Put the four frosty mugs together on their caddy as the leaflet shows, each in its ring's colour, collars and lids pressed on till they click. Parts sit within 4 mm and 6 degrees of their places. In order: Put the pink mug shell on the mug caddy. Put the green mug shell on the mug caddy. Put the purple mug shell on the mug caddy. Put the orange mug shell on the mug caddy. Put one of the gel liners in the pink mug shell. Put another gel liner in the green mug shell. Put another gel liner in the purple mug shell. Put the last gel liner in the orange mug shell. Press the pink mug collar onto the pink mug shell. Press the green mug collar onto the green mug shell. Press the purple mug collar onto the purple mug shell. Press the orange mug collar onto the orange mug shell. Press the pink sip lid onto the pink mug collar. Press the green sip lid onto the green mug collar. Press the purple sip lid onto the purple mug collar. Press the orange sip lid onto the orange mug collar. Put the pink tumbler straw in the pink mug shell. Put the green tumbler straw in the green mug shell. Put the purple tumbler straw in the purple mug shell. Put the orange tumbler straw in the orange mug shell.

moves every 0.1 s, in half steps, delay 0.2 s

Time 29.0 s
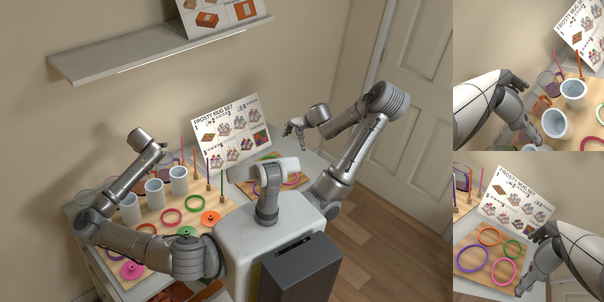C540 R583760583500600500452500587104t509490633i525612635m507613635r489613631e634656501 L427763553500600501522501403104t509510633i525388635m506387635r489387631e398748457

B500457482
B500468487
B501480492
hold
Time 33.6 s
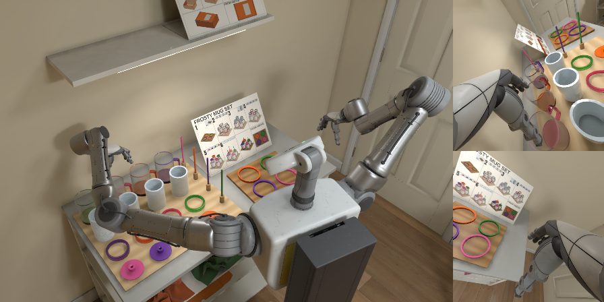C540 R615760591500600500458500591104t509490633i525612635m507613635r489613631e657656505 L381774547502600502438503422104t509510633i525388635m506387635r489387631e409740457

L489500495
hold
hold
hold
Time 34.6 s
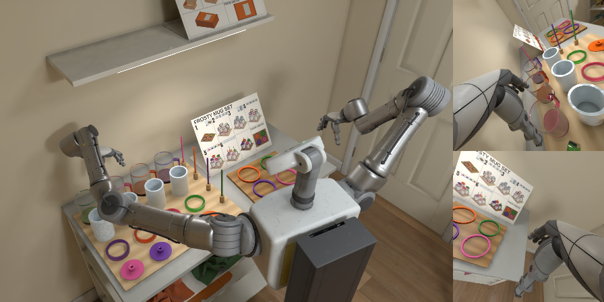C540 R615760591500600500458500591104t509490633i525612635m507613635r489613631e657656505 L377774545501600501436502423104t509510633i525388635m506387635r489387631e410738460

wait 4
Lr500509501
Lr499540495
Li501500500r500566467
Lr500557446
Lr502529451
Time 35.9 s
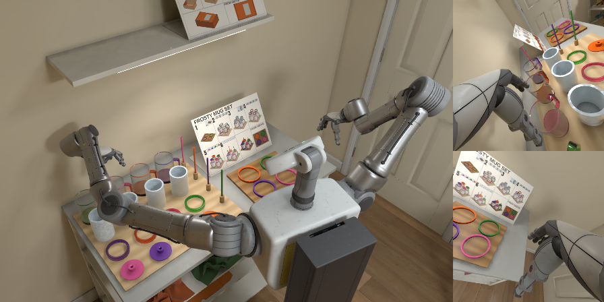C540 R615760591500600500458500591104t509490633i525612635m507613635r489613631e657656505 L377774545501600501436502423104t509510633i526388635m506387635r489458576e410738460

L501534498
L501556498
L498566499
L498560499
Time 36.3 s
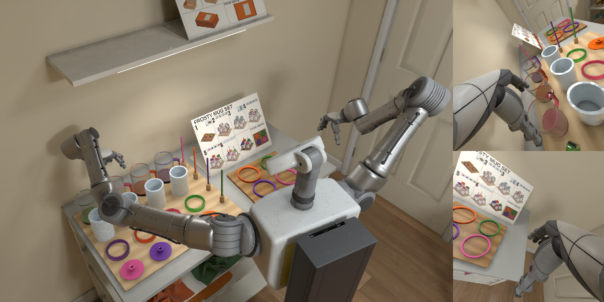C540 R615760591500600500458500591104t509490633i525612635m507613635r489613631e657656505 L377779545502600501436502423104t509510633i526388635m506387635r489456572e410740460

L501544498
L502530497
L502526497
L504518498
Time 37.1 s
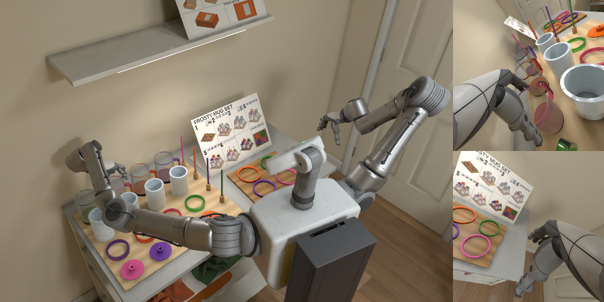C540 R615760591500600500458500591104t509490633i525612635m507613635r489613631e657656505 L376795546502600501436502423104t509510633i526388635m506387635r489456572e412748461

Lt501495501i500504501m500503500
Lt501491501i500508501m500507500
Lt502489500i500510500m500510500
Lt502490500i500510500m500511500
Lt500499500i500499500m500502500
Lt500491501i499503501m500503500r500500498
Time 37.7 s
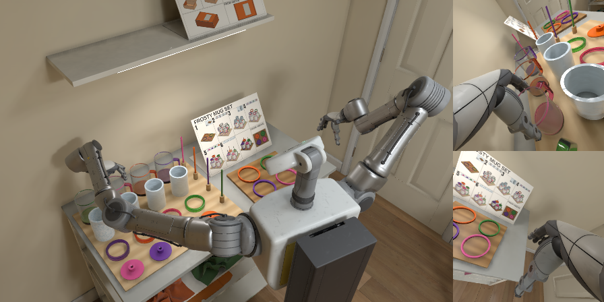C540 R615760591500600500458500591104t509490633i525612635m507613635r489613631e657656505 L376795546501600501436502423087t510500634i526397636m506396635r489456572e412748461

Lt500480501i499508501m500507500r500500497
Lt501474500i499512501m500512499r500500497
Lt500476500m500512500r500500497
Lt501474499i499514501m500514499r500500497
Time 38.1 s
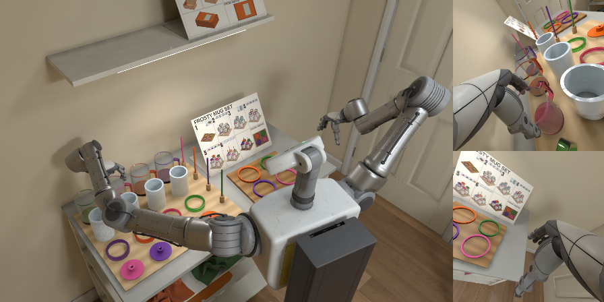C540 R615760591500600500458500591104t509490633i525612635m507613635r489613631e657656505 L376795546501600501436502423084t511498634i525397636m506398635r489456570e412748461

Lt501474499r500500497
Lt501474499r500500497
Lt500474499r500499497
L504482498t500474499r500499497
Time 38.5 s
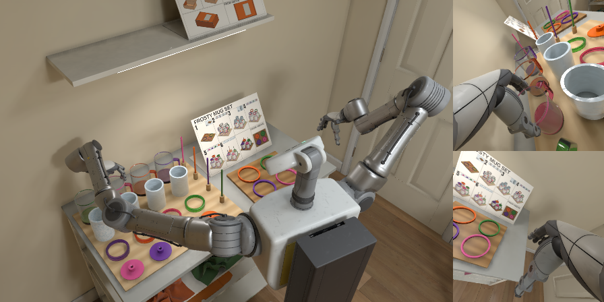C540 R615760591500600500458500591104t509490633i525612635m507613635r489613631e657656505 L376795546501600501436502423083t511497634i526398636m506399635r489456565e412748461

L504458498t500474499r500499497e496476502
L508428499t500474499r500499497
L517404500t500474499
L525392503500496500500t500474499r500499499
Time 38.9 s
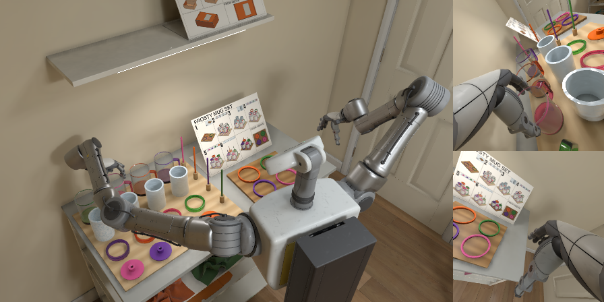C540 R615760591500600500458500591104t509490633i525612635m507613635r489613631e657656505 L377789546501600501436502423083t511497634i526398636m506399635r489455562e411746460

L531388505500494500500t500474499r500499499
L543396505500494500500t500474499
L558408509500494500500t500474499
L576430514500494500500t500474499e494478491
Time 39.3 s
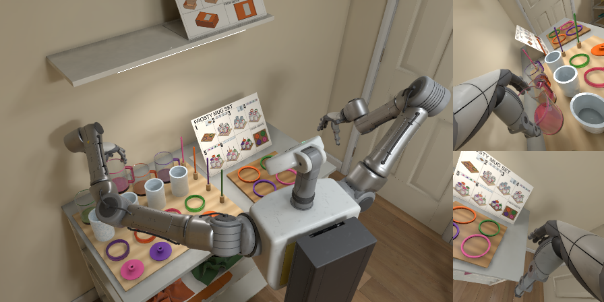C540 R615760591500600500458500591104t509490633i525612635m507613635r489613631e657656505 L383765547500600501439501421083t511497634i526398636m506399635r489454560e408736457

L594452519501494498500t500474499
L606466520501494498500t500474499
L610472521500492497500t500474499
L612474522500492497500t500474499
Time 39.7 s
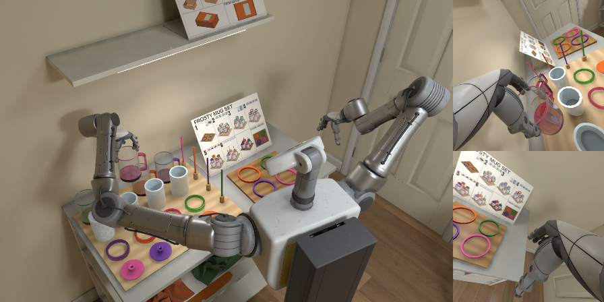C540 R615760591500600500458500591104t509490633i525612635m507613635r489613631e657656505 L402754551500600501443501418083t511497634i526398636m506399635r489454560e407734453

L613474520501492498500t500474499
L613474520501492498500t500474499
L612472522501492498500t500474499
L610472521501492498500t500474499
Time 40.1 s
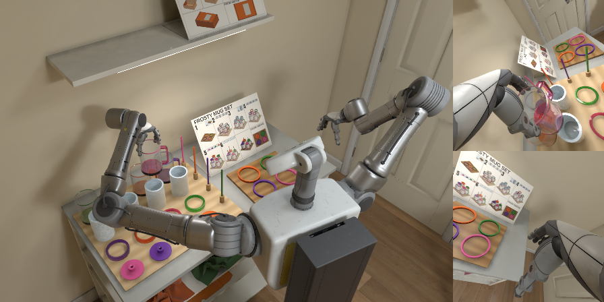C540 R615760591500600500458500591104t509490633i525612635m507613635r489613631e657656505 L425748556500600501448501414082t511497634i526398636m506399635r489454560e408735456

L610474521501490498500t500474499
L610474521501490498500t500474499
L610474521501492498500t500474499
L610476521501492498500t499474499
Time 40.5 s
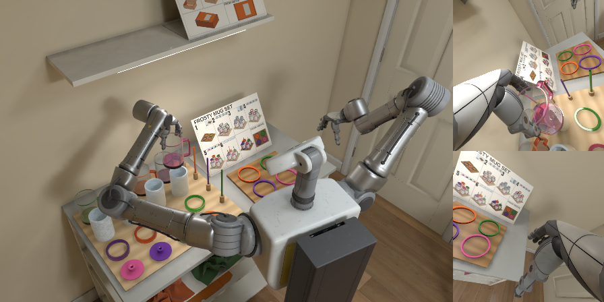C540 R615760591500600500458500591104t509490633i525612635m507613635r489613631e657656505 L445744560500600501454501411082t511497634i526398636m506399635r489454560e410734462

L613482520500490500500t499474499
L613488520500490500500t499474499e535486561
L613494520501490498500t499474499
L613500520501490498500t499474499
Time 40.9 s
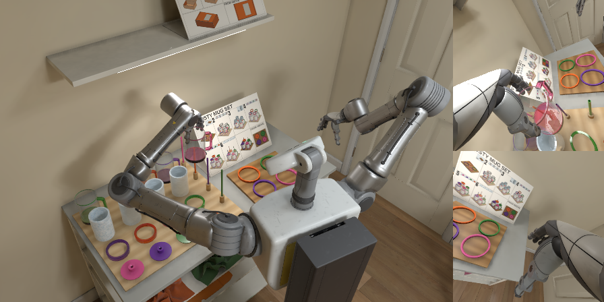C540 R616760591500600500458500591104t509490633i525612635m507613635r489613631e657656505 L469740565500600501460501408082t511497634i526398636m506399635r489454560e416731474

L611508519501492498500t499474499
L608518520503492500500t499474499
L604530519502490501500t499474499
L602540518500490500500t499474499
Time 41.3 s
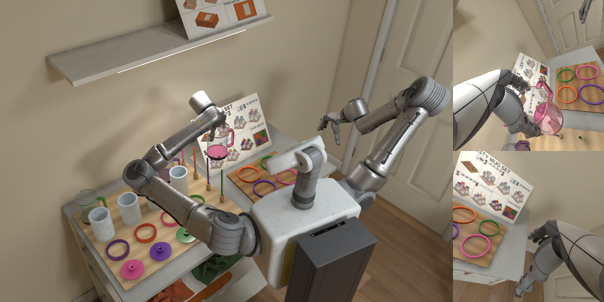C540 R616760591500600500458500591104t509490633i525612635m507613635r489613631e658656505 L493741570501600501467501406082t511497634i526398636m506399635r489454560e426730488

L602544518501492498500t499474499
L601548517501492498500t499474499
L598548517503492500500t499474499
L598548517502492501500t499474499
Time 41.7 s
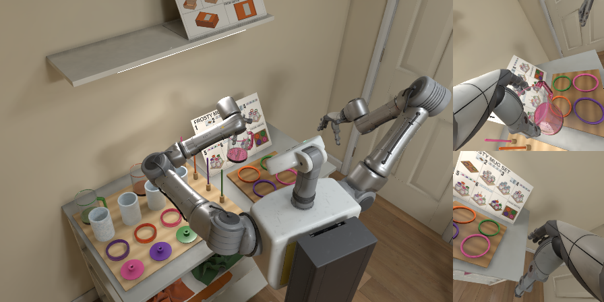C540 R616760591500600500458500591104t509490633i525612635m507613635r489613631e657656505 L518751576500600501474501403082t511497634i526398636m506399635r489454560e442734504

L601548517500492500500t499474499
L599546518501492498500t499474499
L599546518503492500500t499474499
L599548518503492500500t499474499
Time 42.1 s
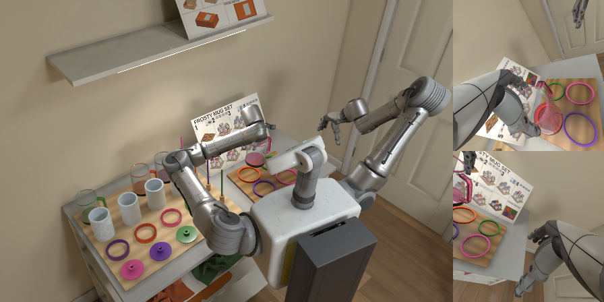C540 R616760591500600500458500591104t509490633i525612635m507613635r489613631e657656505 L539762580500600501480501402082t511497634i526398636m506399635r489454560e459739513

L599548518501494498500t499474499e593518528
L598546517501494498500t499474499e593514524
L595544518503494500500t499474499e592512518
L577538515503496500500t499474499
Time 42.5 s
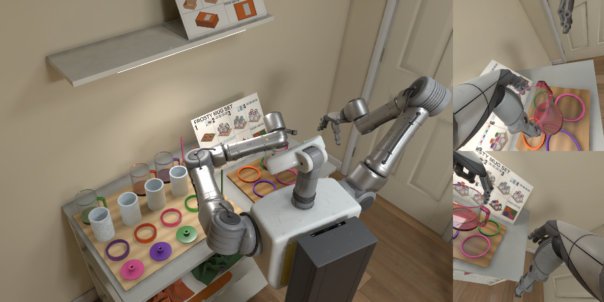C540 R616760591500600500458500591104t509490633i525612635m507613635r489613631e657656505 L558771584500600501485501401082t511497634i526398636m506399635r489454560e474742518

L555526509t499474499
L531514505501498498500t499474499
L515506503t498474499
L507502500t498474499
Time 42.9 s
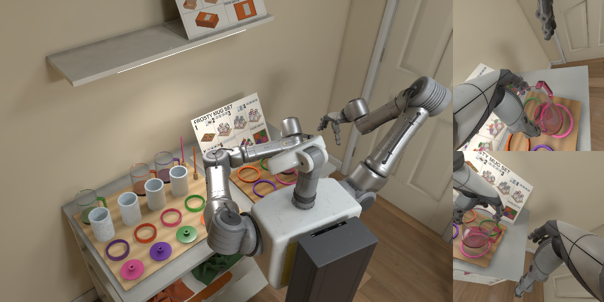C540 R616760591500600500458500591104t509490633i525612635m507613635r489613631e657656505 L574778587500600501487501401082t511497634i526398636m506399635r489454560e490744521

Lt498474499
Lt498474499m501513500
Lt498474499
Lt498474498m501513499
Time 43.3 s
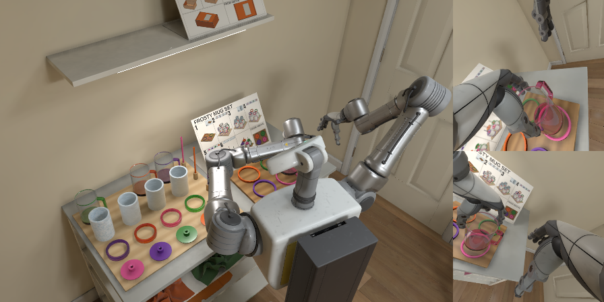C540 R616760591500600500458500591104t509490633i525612635m507613635r489613631e657656505 L575779588500600501488501401082t511497634i526398636m506399635r489454560e493745521

Lt498474499
Lt498474499
L495496497t498474499
Lt498474498
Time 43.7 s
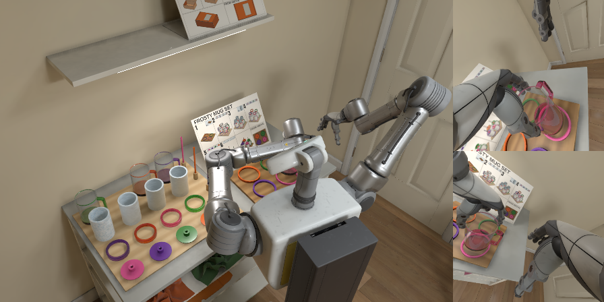C540 R616760591500600500458500591104t509490633i525612635m507613635r489613631e657656505 L575779588500600501488501401082t511497634i526399636m507399635r489454560e493745521

Lt498474498
Lt498474499
Lt498474499
Lt498474499
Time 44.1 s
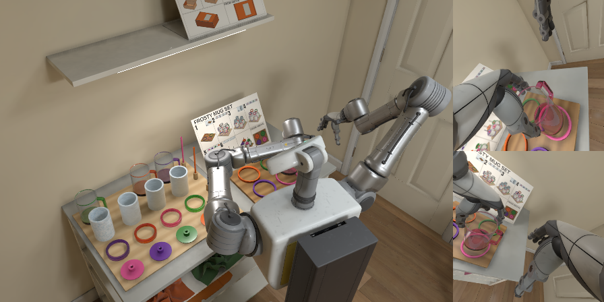C540 R616760591500600500458500591104t509490633i525612635m507613635r489613631e657656505 L575779588500600501488501401082t511498634i526399636m507399635r489454560e492745521

Lt499474499
L498498496t499474499
Lt499474499
Lt499474499
Lt499474499
Lt499474499
L500500497t499474499
L498518496501500498500t499474499
L499536494502502497500t499474499
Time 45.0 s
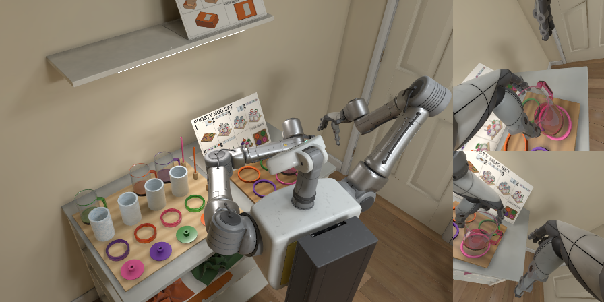C540 R616760591500600500458500591104t509490633i525612635m507613635r489613631e657656505 L575779587500600501488501401082t511498634i526399636m507399635r489454560e492745521

L497540493t499474499
L498534496501500498500t499474499
L498528496t499474499
L500522497t499474499
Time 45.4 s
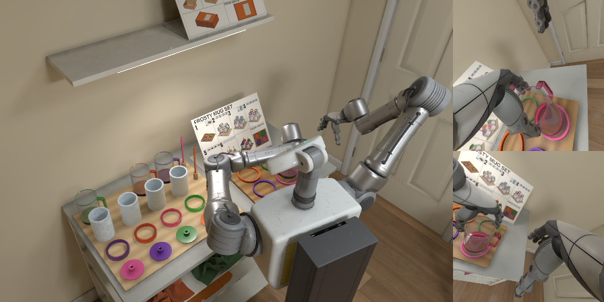C540 R616760591500600500458500591104t509490633i525612635m507613635r489613631e657656505 L575787587502600502487502401082t511498634i526399636m507399635r489454560e491751520

L500520497t499474499
L500518497t499474499
L500512497t499474499
Lt499474499
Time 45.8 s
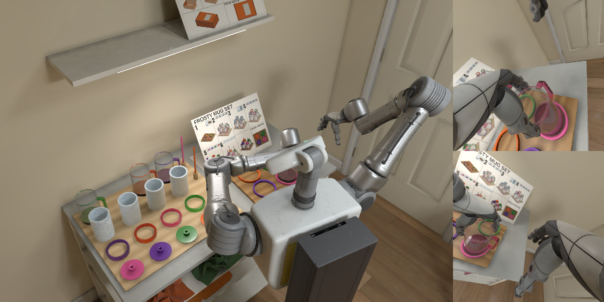C540 R616760591500600500458500591104t509490633i525612635m507613635r489613631e657656505 L575791587502600502487502401082t511498634i526399636m507399635r489454560e491753519

Lt499474499
Lt499474499
Lt499480500i498510501m500510500
Lt500493500i499503500m500503500
Lt500501500i500499500m500499500
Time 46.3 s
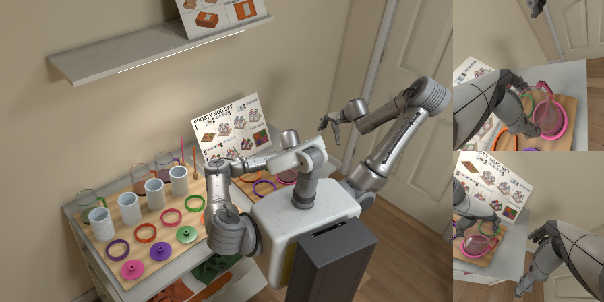C540 R616760591500600500458500591104t509490633i525612635m507613635r489613631e657656505 L575793587502600502487503401084t511499634i526398636m507399635r489454560e491754519

hold
Li500499500m500499500
Lt500500501i500499500m500499500
Lt500502500i500497500m500497500
L498498496t499507500i500498501m500494500r500501503
Li499496500m500495500r500501506
Lt499504500i499497500r500501507
L500494497r500501506e500490503
L497474498t500499500i500500499r500501505
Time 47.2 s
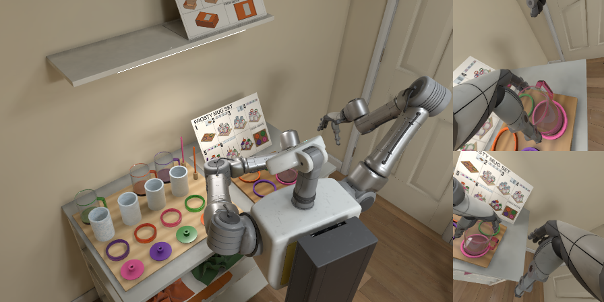C540 R616760591500600500458500591104t509490633i525612635m507613635r489613631e657656505 L575793587502600502487502401099t509507634i526392636m507392635r489455565e491754519

L491450496t500502499i500498499m500497500r500502504
L475438490t499504499i500496499m500496500r500501503
L457440485
L430452478m500498500
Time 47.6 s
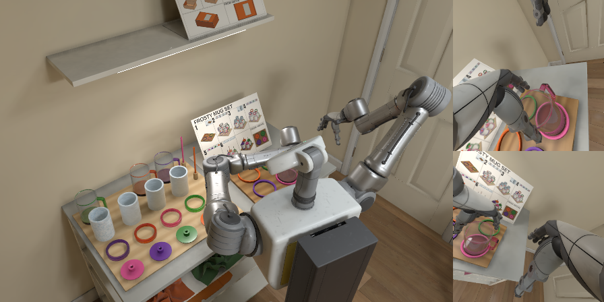C540 R616760591500600500458500591104t509490633i525612635m507613635r489613631e657656505 L572785586502600502487503401103t509508633i526389635m507389635r489457571e488749520

L407466472500498500500e415490485
L395474468
L393476469497498500500
L393478469
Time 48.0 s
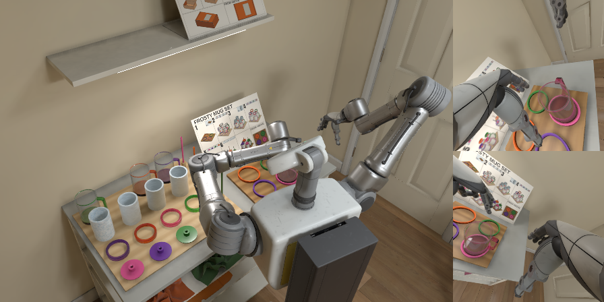C540 R616760591500600500458500591104t509490633i525612635m507613635r489613631e657656505 L558778582502600503488504401104t509511633i526388635m507387635r489457571e477748518

L394478467
L394478467499498502500
L393478469e416488453
L393480469496498502500
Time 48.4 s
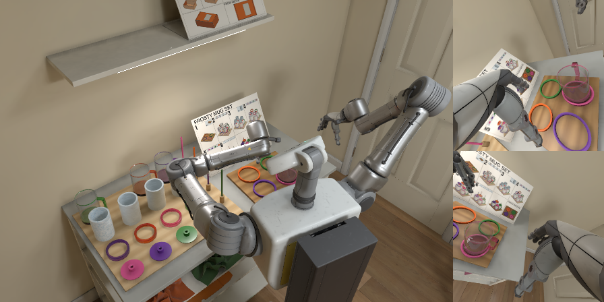C540 R616760591500600500458500591104t509490633i525612635m507613635r489613631e657656505 L533773575502600503489503401104t509511633i525388635m507387635r489457571e452748508

L391478468
L392480466499498502500
L394482467499498502500
L394488467499498502500
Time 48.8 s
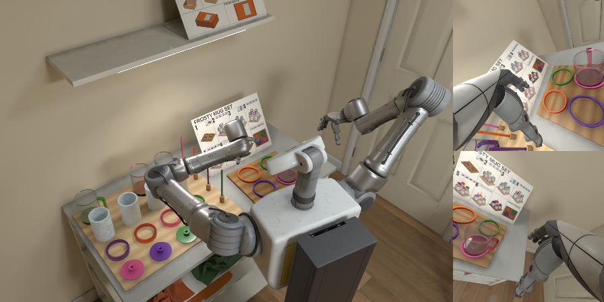C540 R616760591500600500458500591104t509490633i525612635m507613635r489613631e657656505 L510768569501600503490503401104t509511633i525388635m507387635r489457571e435745496

L391494468499496502500
L391500468e437490419
L391502468
L391504468499498502500
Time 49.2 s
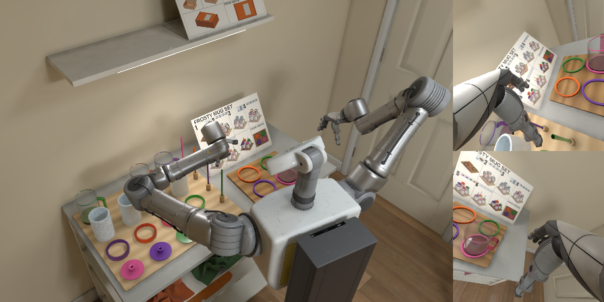C540 R616760591500600500458500591104t509490633i525612635m507613635r489613631e657656505 L491767563501600502492503400104t509511633i525388635m507387635r489457571e424745484

L394504467
L394504467500496500500
L391506468
L393504469
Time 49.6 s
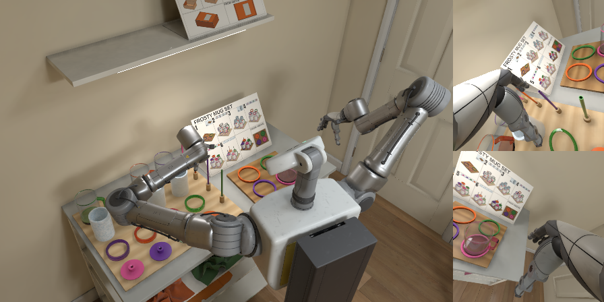C540 R616760591500600500458500591104t509490633i525612635m507613635r489613631e657656505 L465768556500600502494502400104t509511633i525388635m507387635r489457571e411742461

L393504469499498502500
L394504467499496502500
L394504467
L394504467500498500500
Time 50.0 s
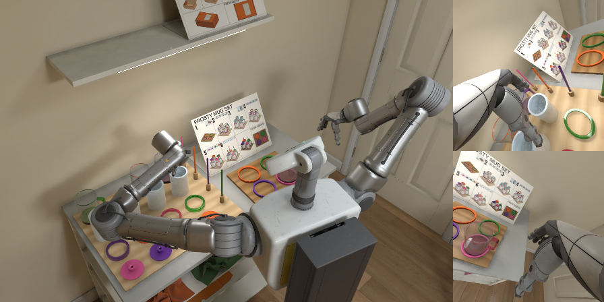C540 R615760591500600500458500591104t509490633i525612635m507613635r489613631e657656505 L442770550500600502495502400104t509511633i525388635m507387635r489457571e405739444

L394504467500498500500
L394504467
L395504468500498500500e497480456
L394504470500496500500e498480464
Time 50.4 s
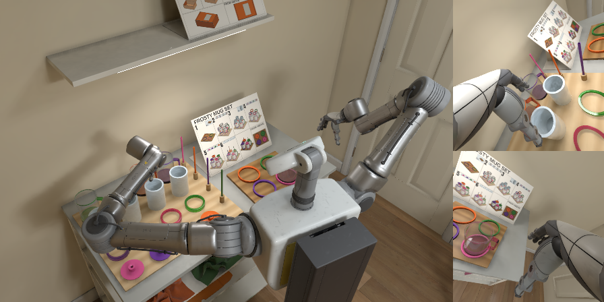C540 R615760591500600500458500591104t509490633i525612635m507613635r489613631e657656505 L419771543500600502496502400104t509511633i525388635m507387635r489457571e403735431

L394504470
L395504468
L395504468499498502500
L394504467
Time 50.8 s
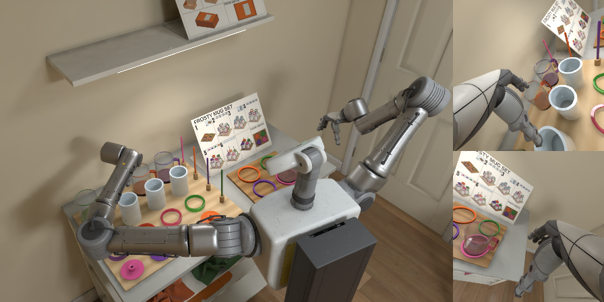C540 R615760591500600500458500591104t509490633i525612635m507613635r489613631e657656505 L397772537501600502498502400104t509511633i525388635m507387635r489457571e403732424

L395504468
L395504468500496503500
L397502469
L400504469
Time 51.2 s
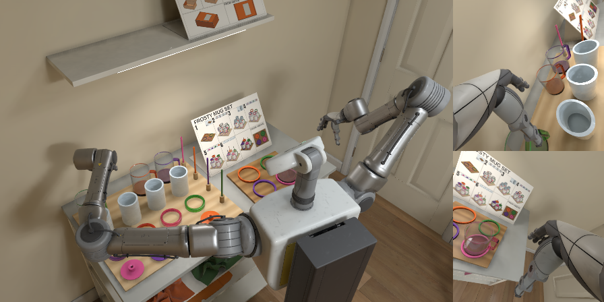C540 R615760591500600500458500591104t509490633i525612635m507613635r489613631e657656505 L374773531501600502499502400104t509511633i525388635m507387635r489457571e403732423

L407504472
L432502479
L456498486499498502500
L477496491
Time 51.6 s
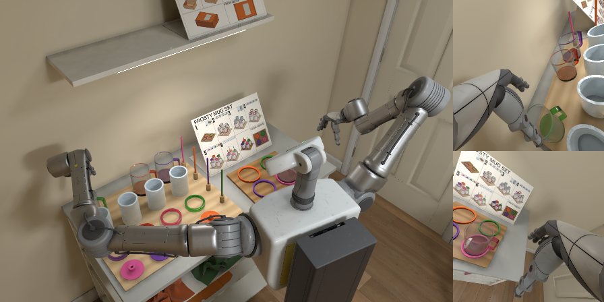C540 R615760591500600500458500591104t509490633i525612635m507613635r489613631e657656505 L355775525501600502500502400104t509511633i525388635m507387635r489457571e403734429

L489496495
L497498498
hold
hold
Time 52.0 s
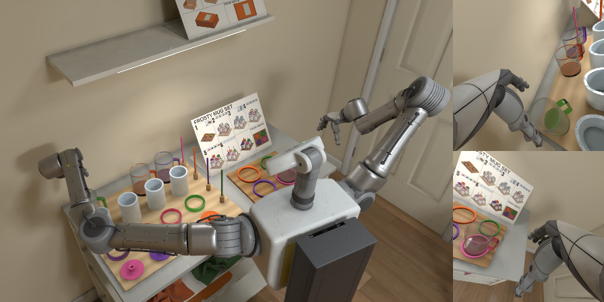C540 R615760591500600500458500591104t509490633i525612635m507613635r489613631e657656505 L351775524500600501500501400104t509511633i525388635m507387635r489457571e403734431

hold
hold
hold
L506496499
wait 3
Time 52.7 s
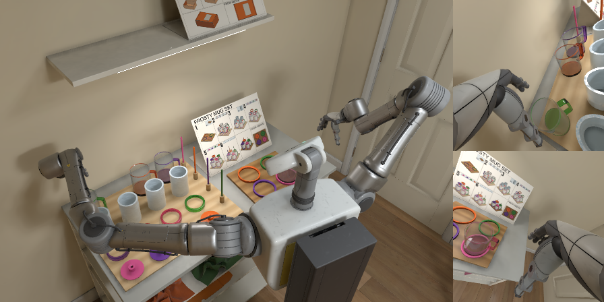C540 R615760591500600500458500591104t509490633i525612635m507613635r489613631e657656505 L351775524500600501500501400104t509511633i525388635m507387635r489457571e403734431

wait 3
L506522499e499506504
Re498500506 L506548499e500516500
L506564499
L506564499
